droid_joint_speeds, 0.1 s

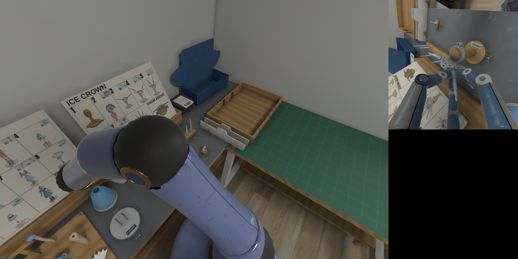R joints -57 29 5 106 -47 70 -27, 397 266 153, 47 -50 -73, -25 71 -65, 10, tips 0 -13 147, 12 7 147, -11 6 147. Torso joints 501. Base. Camera 18 135 725, 67 -14 -73, -20 -98 0

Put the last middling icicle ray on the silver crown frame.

[0.00, 0.00, 0.00, 0.00, 0.00, 0.00, 0.00, 0.90, 0.000, 0.000, 0.000, 0.000, 0.000, 0.000, 0.000, -0.001, -0.010, 0.000, 0.000, 0.000, 0.00]
